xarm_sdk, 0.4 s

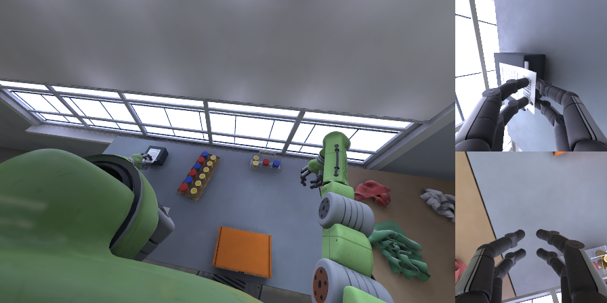R 584 -193 975, -21 0 -98, 0 100 0, 18, tips 18 -17 147, 18 16 146, -18 17 146, -18 -17 146. L 396 728 863, 61 16 -78, -75 -20 -63, 4, tips 19 8 146, 18 -12 147, -18 -11 146, -18 6 146. Base. Camera 102 33 1666, 56 25 -79, 41 -91 0
right.set_servo_cartesian([583.5, -193.3, 974.6, -179.9, -12.1, 179.8])
right.set_gripper_position(119)
right.move_thumb(18.4, -17.3, 146.7)
right.move_index(18.4, 16.4, 146.2)
right.move_middle(-18.4, 16.8, 146.4)
right.move_ring(-18.4, -17.3, 146.3)
left.set_servo_cartesian([395.6, 728.4, 863.2, -140.9, 0.2, -75.1])
left.set_gripper_position(27)
left.move_thumb(18.6, 8.5, 146.2)
left.move_index(18.4, -11.6, 146.6)
left.move_middle(-18.4, -11.5, 146.5)
left.move_ring(-18.4, 6.5, 146.2)
base.move(0.0, 0.0, 0.0)

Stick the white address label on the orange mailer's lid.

right.set_servo_cartesian([584.2, -192.6, 974.4, -180.0, -12.1, 179.8])
right.set_gripper_position(122)
right.move_thumb(18.4, -17.6, 146.6)
right.move_index(18.4, 16.7, 146.3)
right.move_middle(-18.4, 17.2, 146.5)
right.move_ring(-18.4, -17.6, 146.1)
left.set_servo_cartesian([397.9, 729.2, 879.3, -141.1, 0.2, -75.1])
left.set_gripper_position(2)
left.move_thumb(18.6, -0.1, 143.1)
left.move_index(18.4, 5.4, 139.3)
left.move_middle(-18.4, 3.6, 140.0)
left.move_ring(-18.4, -6.1, 139.9)
base.move(-0.2, 0.0, 0.0)
